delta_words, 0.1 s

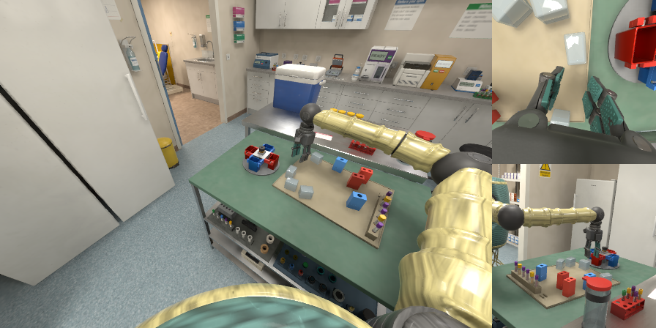R 285 523 697, 1 100 0, -51 1 86, 46. Base. Head -12 40. Camera 641, 0 64 77, 100 0 0

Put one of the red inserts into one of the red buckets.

R right 49 near 12 cw 10 B500500500 E500500
